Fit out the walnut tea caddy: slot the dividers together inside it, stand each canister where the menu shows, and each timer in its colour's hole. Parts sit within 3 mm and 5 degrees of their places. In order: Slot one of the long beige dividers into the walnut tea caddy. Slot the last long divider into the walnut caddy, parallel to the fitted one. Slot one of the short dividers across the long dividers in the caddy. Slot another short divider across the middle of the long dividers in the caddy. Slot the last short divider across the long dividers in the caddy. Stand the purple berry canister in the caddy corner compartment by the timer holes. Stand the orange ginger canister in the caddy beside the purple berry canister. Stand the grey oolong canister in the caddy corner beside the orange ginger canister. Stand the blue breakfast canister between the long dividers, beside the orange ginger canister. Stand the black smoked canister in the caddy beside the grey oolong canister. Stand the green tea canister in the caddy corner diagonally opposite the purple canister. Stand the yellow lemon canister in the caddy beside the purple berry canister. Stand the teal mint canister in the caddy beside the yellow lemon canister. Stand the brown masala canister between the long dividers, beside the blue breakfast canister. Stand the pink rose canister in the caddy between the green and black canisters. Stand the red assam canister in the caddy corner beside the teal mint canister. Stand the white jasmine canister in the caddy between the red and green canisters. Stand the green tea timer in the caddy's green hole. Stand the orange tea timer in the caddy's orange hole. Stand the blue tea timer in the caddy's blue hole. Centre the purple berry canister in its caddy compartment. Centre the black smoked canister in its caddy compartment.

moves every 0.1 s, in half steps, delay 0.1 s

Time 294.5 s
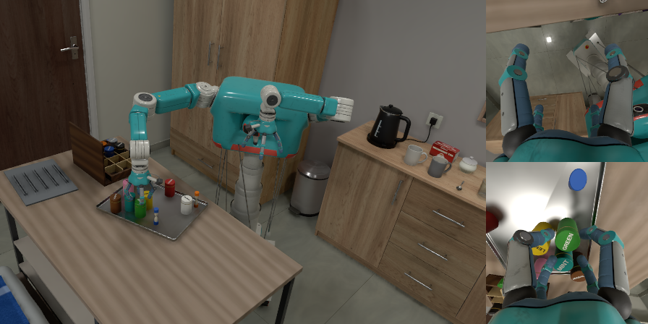C531 R428743574500600499406500466053t500467623i533500623m500533623r467500623e416679646 L539688601500600500401500510126t500573623i573500623m500427623r427500623e609645617

R500532502i495500500m500495500r505500500
R498520502t500504500i495500500m500495500
R500506502t500504500i495500500m500495500r505500500
R500500502t500504500i495500500m500495500r505500500
Rt500504500i495500500m500495500r505500500
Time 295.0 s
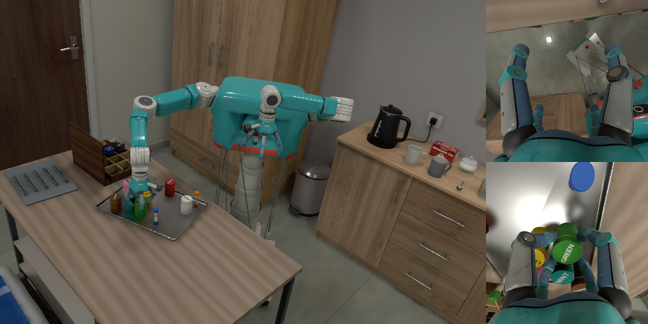C531 R428748574500600499406500466041t500473623i527500624m500527624r473500623e416681645 L539688601500600500401500510126t500573623i573500623m500427623r427500623e609645617

Rt500502500i496500499m500496499r504500499
R500496502t500507498i489500496m500489496r511500496
R500484502t500512495i481500492m500481492r518500492
R500468502t500514494i480500491m500480491r520500491
R500440500t500513494
R500420500
R501408504
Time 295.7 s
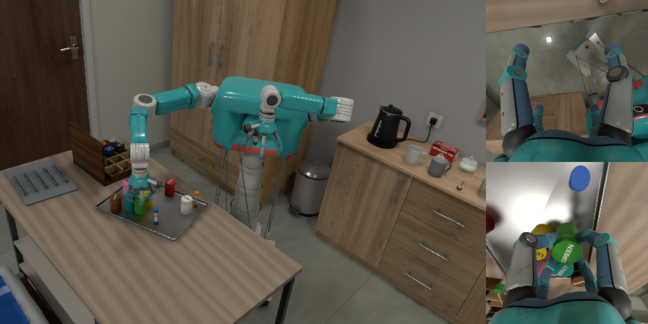C531 R428740574500600499406500466038t500474623i525500623m500525623r474500623e416676646 L539688601500600500401500510126t500573623i573500623m500427623r427500623e609645617

R499410510t500512495e496450513
R491420536e476454535
R483438567
R474462590
R469478603
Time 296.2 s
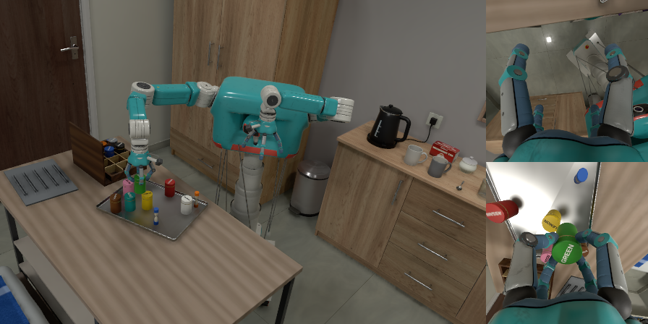C531 R425721584500600499406499465038t500474623i525500623m500525623r474500623e408666658 L539688601500600500401500510126t500573623i573500623m500427623r427500623e609645617

R468490611
R470494611
R470496611
R470496609
R468498609
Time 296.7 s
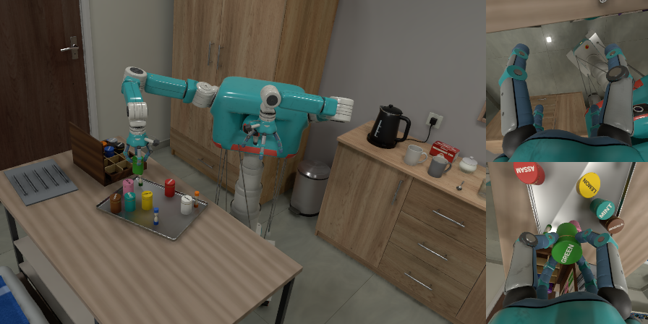C531 R417719613500600499406499466038t500474623i525500623m500525623r474500623e397661687 L539688601500600500401500510126t500573623i573500623m500427623r427500623e609645617

R468498609
R470496609
R470496609
R470502609
R470510607e530482603
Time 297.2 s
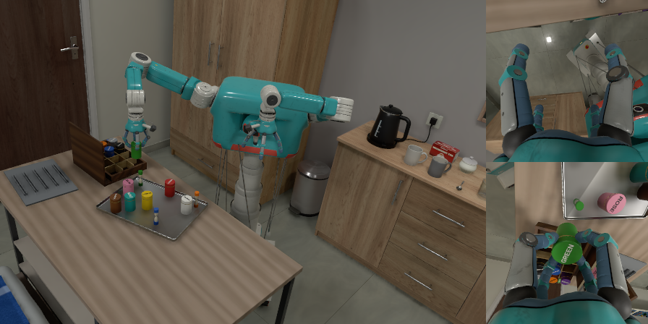C531 R408719641500600499406499466038t500474623i525500623m500525623r474500623e400653716 L539688601500600500401500510126t500573623i573500623m500427623r427500623e609645617

R475526586
R482540563
R491540536
R496528513
R500514502
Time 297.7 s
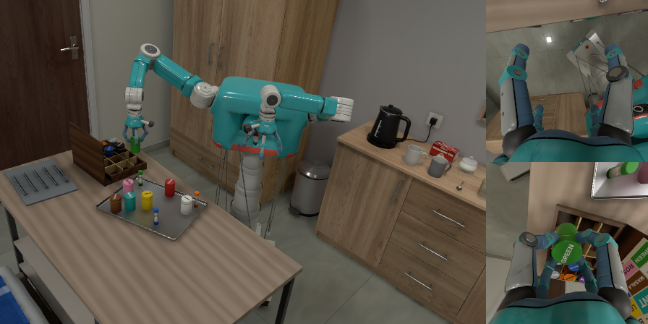C531 R403728659500600499406500466038t500474623i525500623m500525623r474500623e404652728 L539688602500600500401500510126t500573623i573500623m500427623r427500623e609645617

R500506500
hold
hold
hold
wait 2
R500508500500500498500
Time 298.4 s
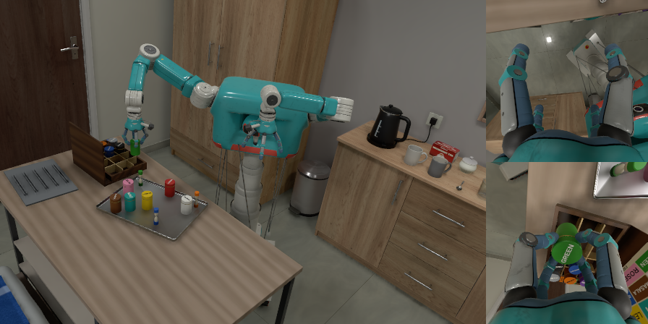C531 R403730659500600499406500466038t500474623i525500623m500525623r474500623e404652728 L539688602500600500401500510126t500573623i573500623m500427623r427500623e609645617

R498520500498500498500
R498540502498500498500
R500554502
R500560502
R500556500t500509496i485500494m500485494r514500494
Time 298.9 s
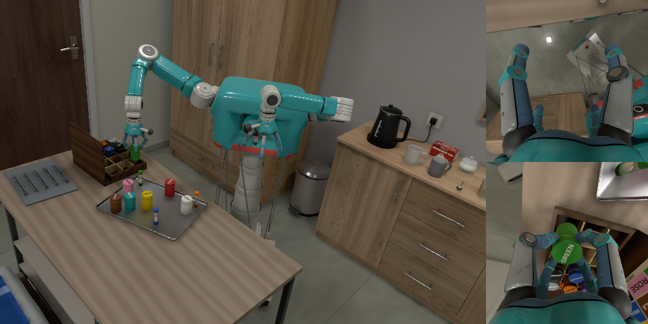C531 R403740658501600498406501466038t500474623i525500623m500525623r474500623e402653723 L539688602500600500401500510126t500573623i573500623m500427623r427500623e609645617

R500542500t500503499i495500499m500495499r505500499
R500524502t500499500i501500500m500501500r499500500
R500508502t500498500i502500500m500502500r498500500
Rt500497500i503500500m500503500r497500500
Rt500496500i504500500m500504500r496500500
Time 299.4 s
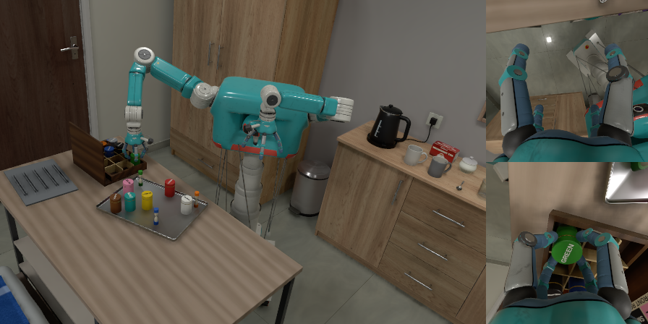C531 R403748658501600498406501466042t500472623i528500623m500527623r472500623e401654720 L539688602500600500401500510126t500573623i573500623m500427623r427500623e609645617

Rt500497500
Ri503500500m500503500r497500500
R500496502t500499500m500502500
R500484502
R500470500t500498500i502500500m500502500r498500500
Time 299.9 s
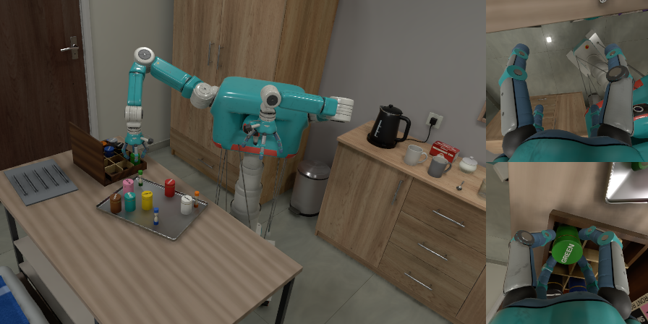C531 R403747658501600498406501466050t500468623i532500623m500532623r468500623e401653721 L539688601500600500401500510126t500573623i573500623m500427623r427500623e609645617

R500452500
R503440496500502500500
R512440472500508500500
R523450444500514500500
R532466419502518500500
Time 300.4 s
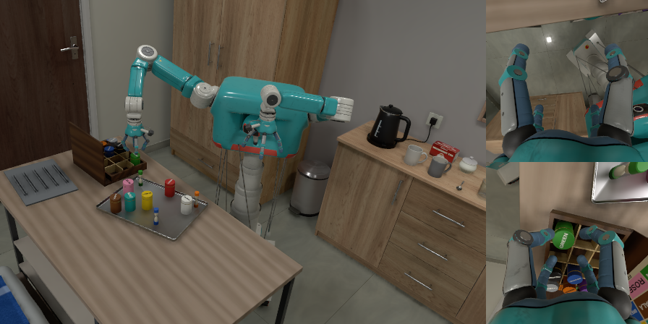C531 R405734652501600498404500471053t500467623i533500623m500533623r467500623e401653721 L539688602500600500401500510126t500573623i573500623m500427623r427500623e609645617

R536482406502522500500
R541492400500524500500
R541496400500524500500
R541498400500526500500e494528394
R541498400500526502500e504522393
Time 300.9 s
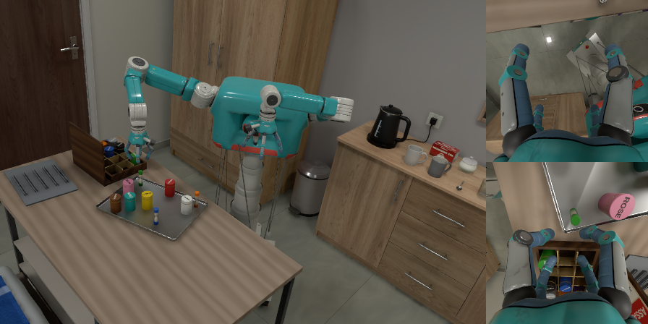C531 R416732626501600499400501492053t500467623i533500623m500533623r467500623e396661695 L539688602500600500401500510126t500573623i573500623m500427623r427500623e609645617

R541498400498524502500e514520393
R541500400498524500500
R539500400500524500500
R540504404500524500500
R537516412500520500500
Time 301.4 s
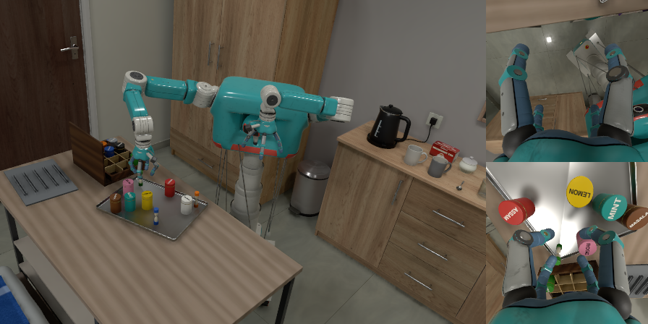C531 R427732599501600500401501515053t500467623i533500623m500533623r467500623e403667667 L539688601500600500401500510126t500573623i573500623m500427623r427500623e609645617

R529526428498516500500
R518528455498510500500
R508522483
R502512498
R500504500
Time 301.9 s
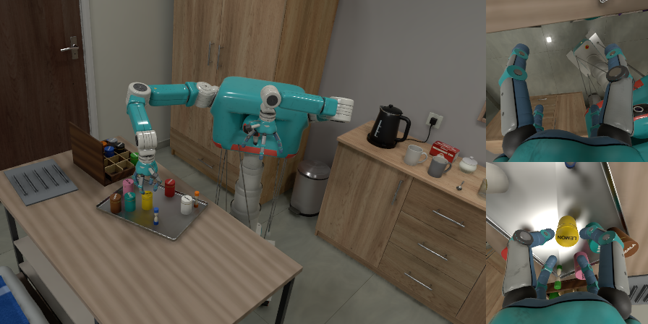C531 R431739588501600499403501523053t500467623i533500623m500533623r467500623e408672656 L539688601500600500401500510126t500573623i573500623m500427623r427500623e609645617

hold
R500498502
hold
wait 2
R502506502
R502518502
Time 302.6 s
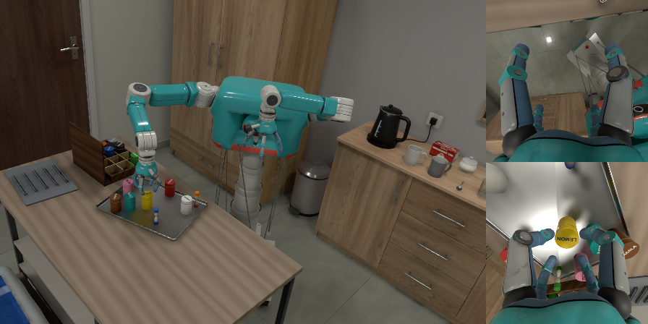C531 R431739588501600499403501523053t500467623i533500623m500533623r467500623e408672656 L539688601500600500401500510126t500573623i573500623m500427623r427500623e609645617

R502530502
R500536502t500503500i495500500m500495500r504500500
R500530502t500504500i494500500m500494500r505500500
R500520502t500504500r505500500
R500508502t500504501i494500500m500494500r505500500
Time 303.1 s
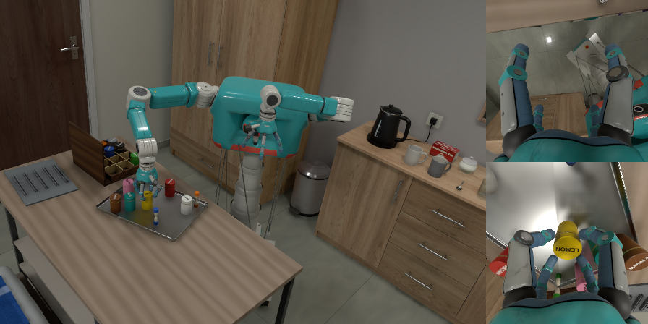C531 R432748588501600499403501523046t500470623i529500623m500529623r470500623e408676655 L539688601500600500401500510126t500573623i573500623m500427623r427500623e609645617

Rt500504501i494500500m500494500r505500500
Rt500505500i494500500m500494500r505500500
Rt500503499i495500498m500495498r504500499
R500496500t500508497i488500495m500488495r512500496
R500486500t500513494i481500491m500481491r519500492
R500468502t500514494i479500491m500479491r521500491
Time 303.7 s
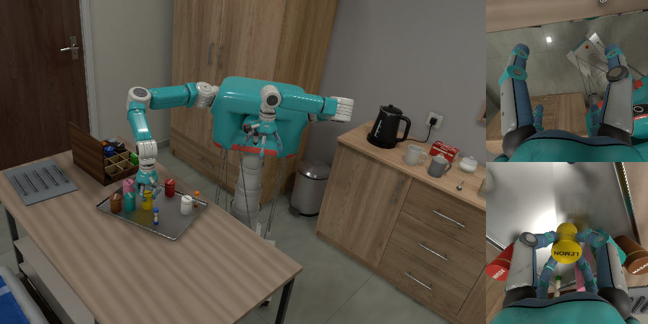C531 R431748588501600499403501523039t500473623i525500623m500525623r473500623e408676655 L539688601500600500401500510126t500573623i573500623m500427623r427500623e609645617

R500442502i480500491m500480491r520500491
R500422502e499462508
R500410502e501456508
R497408508
R482420533500498500500
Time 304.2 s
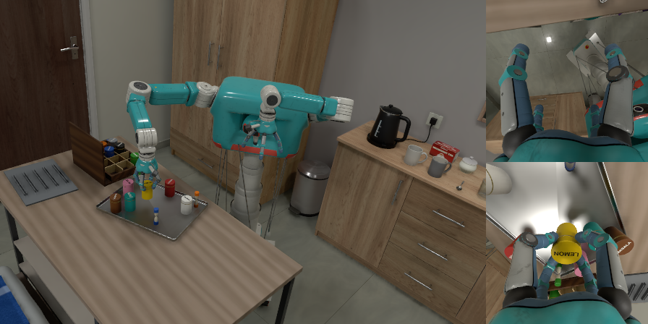C531 R431731588501600499403501523038t500474623i525500623m500525623r474500623e408667658 L539688601500600500401500510126t500573623i573500623m500427623r427500623e609645617

R466438559500494500500
R452460579500492500500
R445478588502492500500
R438490593502492500500
R434496592500492500500
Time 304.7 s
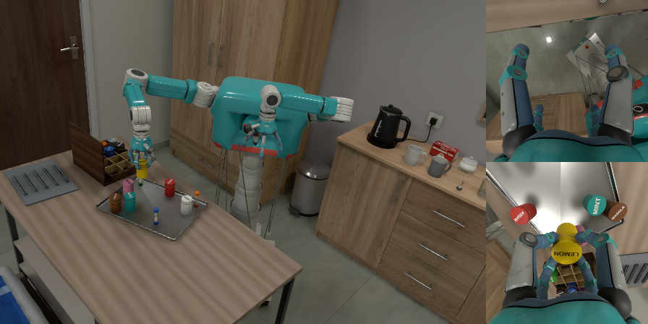C531 R420719606501600499401501517038t500474623i525500623m500525623r474500623e399661679 L539688601500600500401500510126t500573623i573500623m500427623r427500623e609645617

R431498590500490500500
R429496588500490500500
R426496583500492500500
R424498581500492500500
R420498577502492500500
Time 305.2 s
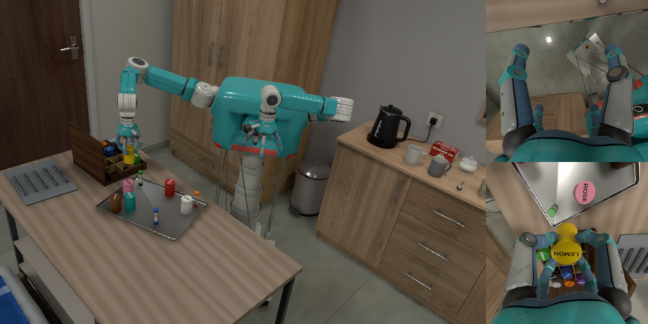C531 R401719628500600499400501509038t500474623i525500623m500525623r474500623e397657704 L539688602500600500401500510126t500573623i573500623m500427623r427500623e609645617

R415496574502492500500
R410496569500490502500
R410498565500490502500
R407502561500492500500
R408510555500492500500
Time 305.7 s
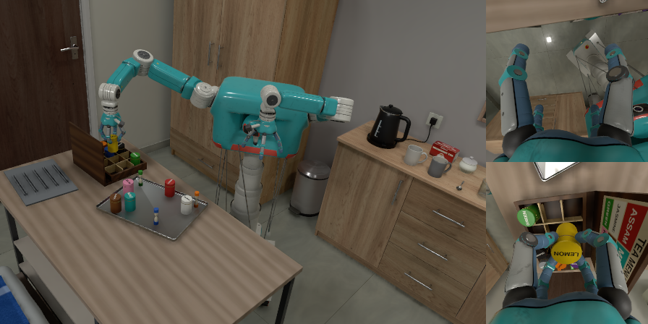C531 R377720647500600499400500501038t500474623i525500623m500525623r474500623e399654716 L539688602500600500401500510126t500573623i573500623m500427623r427500623e609645617

R423526543500494500500
R443540528500496500500
R470540514
R491528505
R500514502
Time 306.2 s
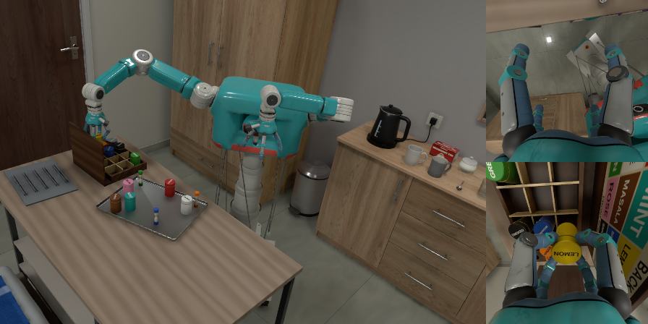C531 R362728655501600499400501497038t500474623i525500623m500525623r474500623e399656715 L539688601500600500401500510126t500573623i573500623m500427623r427500623e609645617

R500506502
hold
hold
R502496500
hold
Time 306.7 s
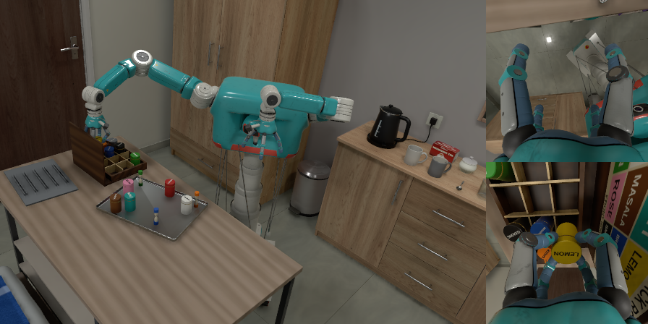C531 R362730655501600500400500497038t500474623i525500623m500525623r474500623e399656715 L539688602500600500401500510126t500573623i573500623m500427623r427500623e609645617

hold
hold
R500506500
R498520500
R498540500
R500554502
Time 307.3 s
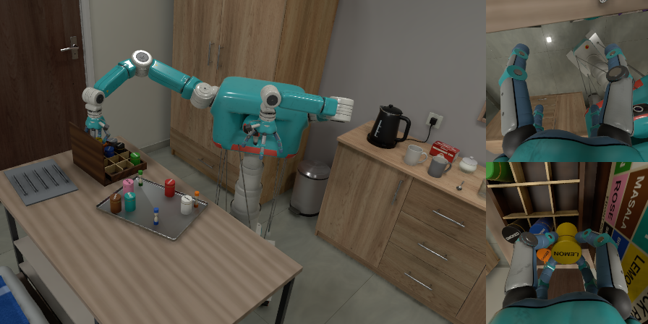C531 R362733655500600499400500497038t500474623i525500623m500525623r474500623e398657713 L539688602500600500401500510126t500573623i573500623m500427623r427500623e609645617

R500560502
R500554502t500510496i485500494m500485494r515500494
R500540500t500503499i495500499m500495499r505500499
R500524502t500499500i501500500m500501500r499500500
R500508502t500498500i502500500m500502500r498500500
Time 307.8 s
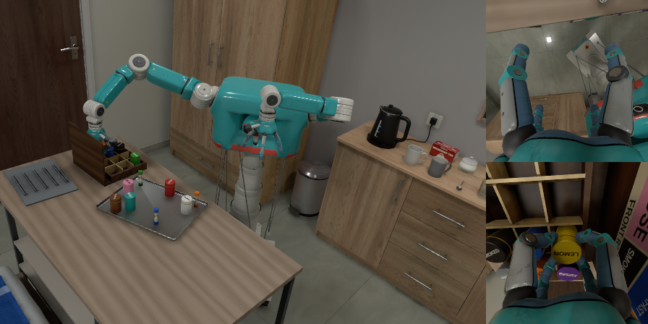C531 R362747655501600500400501497039t500473623i526500623m500525623r473500623e397659709 L539688601500600500401500510126t500573623i573500623m500427623r427500623e609645617

Rt500497500i503500500m500503500r497500500
Rt500496500i504500500m500504500r496500500
Rt500496500i505500500m500505500r496500500
Rt500498500
hold
